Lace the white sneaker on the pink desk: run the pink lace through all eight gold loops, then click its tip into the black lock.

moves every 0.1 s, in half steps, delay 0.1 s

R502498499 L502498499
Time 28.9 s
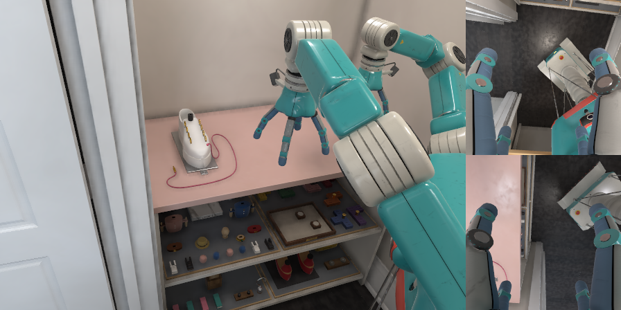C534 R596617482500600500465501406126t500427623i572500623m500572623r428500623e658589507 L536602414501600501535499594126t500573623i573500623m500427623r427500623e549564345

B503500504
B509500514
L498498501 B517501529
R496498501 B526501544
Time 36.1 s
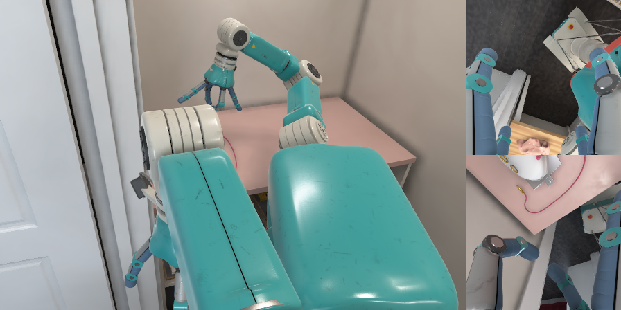C534 R493623491474596490536500407018t500484611i593500612m500516611r405500610e560611518 L486601328500600501505499600126t500573623i573500623m500427623r427500623e516561260

B544492431
B542490441
B539489453
B534488460
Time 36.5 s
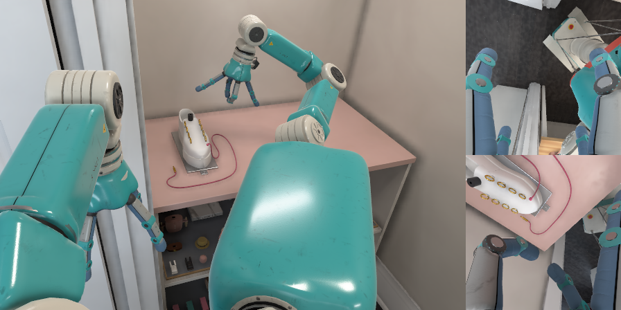C534 R505623505473596497512500401018t500484611i593500612m500516611r405500610e577611514 L458601348501600501529499596126t500573623i573500623m500427623r427500623e470561276

R502496499 B529486470
B524485482
R497498500 B518484494
R499498498 B510483507
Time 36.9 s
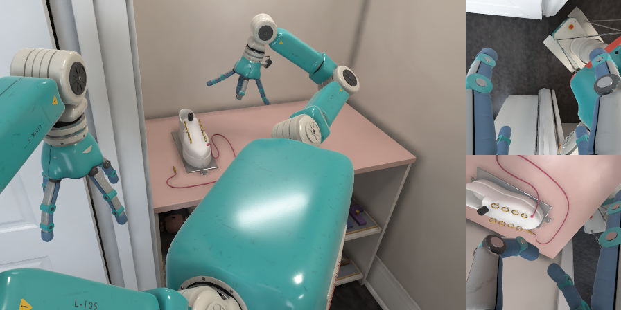C534 R512623511473596501498500400018t500484611i593500612m500516611r405500610e586611510 L444601363501600500542499591126t500573623i573500623m500427623r427500623e443561291

R502498499500498500500
hold
hold
R502498499 L500498500
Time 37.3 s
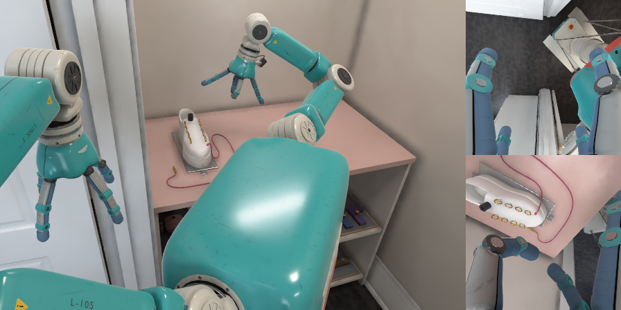C534 R508623511473596500501500400018t500484611i593500612m500516611r405500610e582611512 L444601361501600501540499592126t500573623i573500623m500427623r427500623e442561291

hold
hold
hold
L502498499
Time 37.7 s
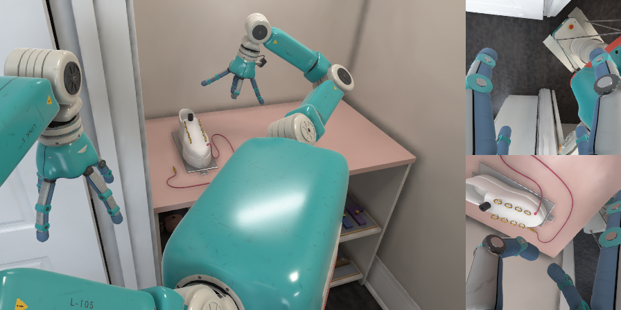C534 R508623511473596500501500400018t500484611i593500612m500516611r405500610e582611512 L444601361501600501540499592126t500573623i573500623m500427623r427500623e442561291

hold
B500500500
R491504497500490497500
R475510493499478496500
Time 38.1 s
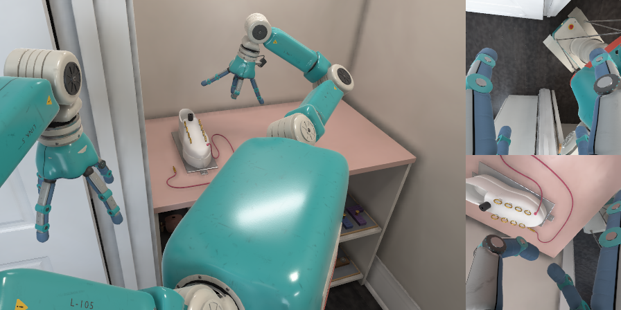C534 R508623511473596500502500400018t500484611i593500612m500516611r405500610e582611512 L444601361501600501540499592126t500573623i573500623m500427623r427500623e442561290

R451522485501458492500
R429532479504440488500
R415538476505428487500
R410542475506424488500
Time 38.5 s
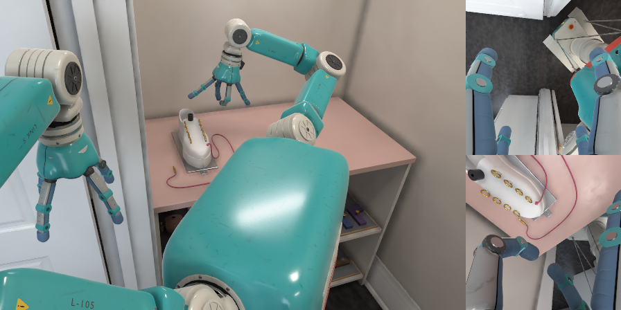C534 R496629508482598493537500407018t500484611i593500612m500516611r405500610e575602514 L444601361501600501540499592126t500573623i573500623m500427623r427500623e442561290

R407544472509420489500
R407542472512420489500e385432500
R410544472513422494500e385444492
R416546473514424495500
